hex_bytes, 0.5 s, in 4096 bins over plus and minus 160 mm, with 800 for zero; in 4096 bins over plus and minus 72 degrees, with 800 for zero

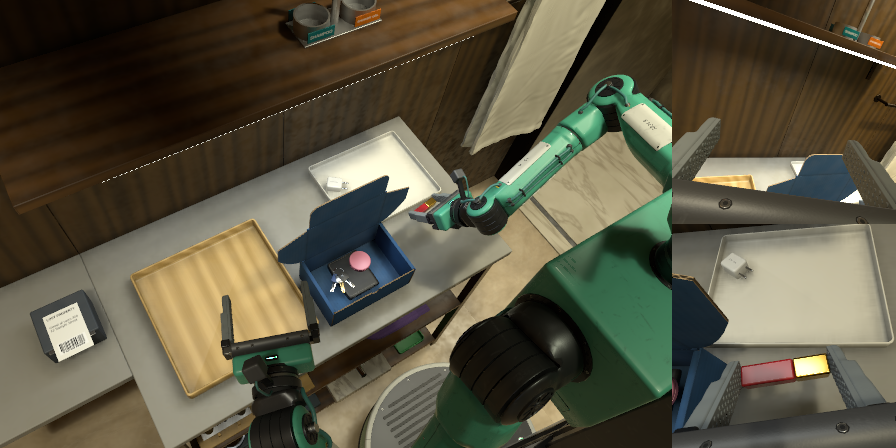R 328 1158 760, -47 70 53, 75 0 66, 75. L -39 789 337, -17 7 98, 98 -13 18, 110. Base. Camera 1286, 7 85 51, 100 -9 0

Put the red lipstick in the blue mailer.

8092417907AB8028635F87FB7EF7FE800800800000800800800
